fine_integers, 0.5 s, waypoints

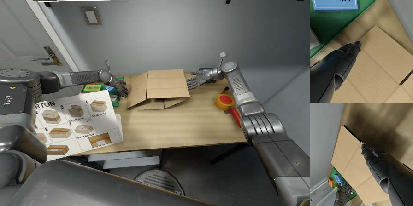R 648 -26 208, -5 100 -3, 39 -1 -92, 31, tips 55 104 74, 27 144 97, 4 156 99, -17 145 98, -40 123 85. L 587 295 97, 40 -84 -36, -22 -47 85, 30, tips 55 -104 74, 27 -143 97, 5 -155 101, -18 -148 92, -40 -123 85. Base. Head 14 52. Camera 66 19 644, 60 15 -79, 24 -97 0
64789,-2638,20841,-15640,-3520,-2702,3087,5506,10368,7412,2697,14351,9689,417,15558,9887,-1738,14470,9784,-3965,12277,8526,58681,29463,9725,19869,234,5638,2986,5540,-10411,7393,2674,-14340,9696,450,-15454,10075,-1845,-14761,9238,-3963,-12270,8491,0,0,0,2391,9017

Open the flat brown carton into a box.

64209,1853,20841,-18109,-5045,-3524,2982,5680,10306,7419,2692,14331,9713,436,15331,10108,-1740,14266,10028,-4013,12228,8533,58681,29463,9525,19663,248,5562,2909,5506,-10369,7410,2686,-14430,9599,113,-15245,10372,-1763,-14657,9576,-3962,-12276,8484,10,-10,-7,2394,9010
